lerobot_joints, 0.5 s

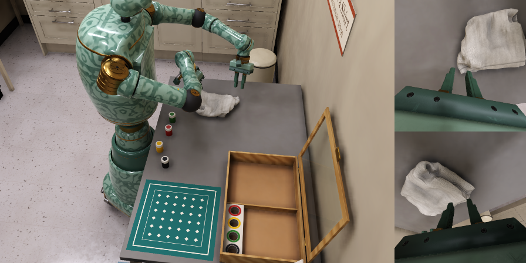R joints 70 -5 -96 102 77 -100 80, 322 148 95, 24 24 -94, -85 52 -9, 31. L joints 70 38 -75 79 115 -88 -55, 530 184 91, -4 -35 -93, -90 41 -11, 25. Torso joints 352. Base. Camera 498 -1273 1261, -9 69 -72, 99 11 -1
{"right_j1.pos": 70.3, "right_j2.pos": -5.2, "right_j3.pos": -96.1, "right_j4.pos": 101.6, "right_j5.pos": 76.8, "right_j6.pos": -99.6, "right_j7.pos": 79.5, "right_grip.pos": 28, "left_j1.pos": 70.2, "left_j2.pos": 38.3, "left_j3.pos": -74.9, "left_j4.pos": 78.6, "left_j5.pos": 114.7, "left_j6.pos": -88.1, "left_j7.pos": -55.0, "left_grip.pos": 23, "t1.pos": 352.2, "forward.pos": 0.0, "left.pos": 0.0, "turn_left.pos": 0.0}

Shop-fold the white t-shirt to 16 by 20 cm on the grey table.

{"right_j1.pos": 70.1, "right_j2.pos": -8.7, "right_j3.pos": -98.0, "right_j4.pos": 95.3, "right_j5.pos": 74.6, "right_j6.pos": -94.4, "right_j7.pos": 58.1, "right_grip.pos": 28, "left_j1.pos": 63.9, "left_j2.pos": 41.9, "left_j3.pos": -70.6, "left_j4.pos": 73.3, "left_j5.pos": 120.7, "left_j6.pos": -80.6, "left_j7.pos": -53.6, "left_grip.pos": 23, "t1.pos": 352.1, "forward.pos": -0.1, "left.pos": 0.0, "turn_left.pos": 0.0}
